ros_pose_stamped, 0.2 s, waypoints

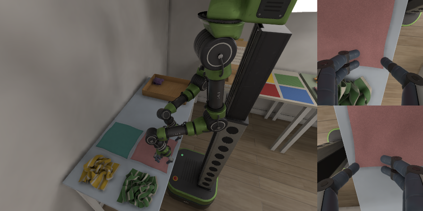R 218 126 851, 0 0 -100, 100 0 0, 40, tips 0 -29 146, 12 28 146, -12 28 146. L 222 315 852, 0 0 -100, -100 0 0, 40, tips 0 29 146, 12 -28 146, -12 -28 147. Base. Camera 70 789 1760, 27 -70 -66, -93 -36 0
right_pose: {position: {x: 0.2181, y: 0.1261, z: 0.8507}, orientation: {x: -0.707, y: -0.707, z: 0.001, w: 0.001}}
right_gripper: {position: 0.0400}
right_thumb: {thumb_x: 0.0000, thumb_y: -0.0293, thumb_z: 0.1457}
right_index: {index_x: 0.0115, index_y: 0.0276, index_z: 0.1464}
right_middle: {middle_x: -0.0115, middle_y: 0.0280, middle_z: 0.1464}
left_pose: {position: {x: 0.2218, y: 0.3150, z: 0.8521}, orientation: {x: -0.707, y: 0.707, z: -0.001, w: 0.002}}
left_gripper: {position: 0.0396}
left_thumb: {thumb_x: 0.0000, thumb_y: 0.0290, thumb_z: 0.1458}
left_index: {index_x: 0.0115, index_y: -0.0277, index_z: 0.1465}
left_middle: {middle_x: -0.0115, middle_y: -0.0278, middle_z: 0.1467}
base: {forward: 0.0000, left: 0.0000, turn_left: 0.000}

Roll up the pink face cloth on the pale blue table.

right_pose: {position: {x: 0.2186, y: 0.1277, z: 0.8453}, orientation: {x: -0.707, y: -0.707, z: 0.001, w: 0.001}}
right_gripper: {position: 0.0401}
right_thumb: {thumb_x: 0.0000, thumb_y: -0.0293, thumb_z: 0.1456}
right_index: {index_x: 0.0115, index_y: 0.0276, index_z: 0.1463}
right_middle: {middle_x: -0.0115, middle_y: 0.0281, middle_z: 0.1464}
left_pose: {position: {x: 0.2215, y: 0.3154, z: 0.8466}, orientation: {x: -0.707, y: 0.707, z: -0.002, w: 0.001}}
left_gripper: {position: 0.0395}
left_thumb: {thumb_x: 0.0000, thumb_y: 0.0293, thumb_z: 0.1450}
left_index: {index_x: 0.0115, index_y: -0.0278, index_z: 0.1464}
left_middle: {middle_x: -0.0115, middle_y: -0.0283, middle_z: 0.1460}
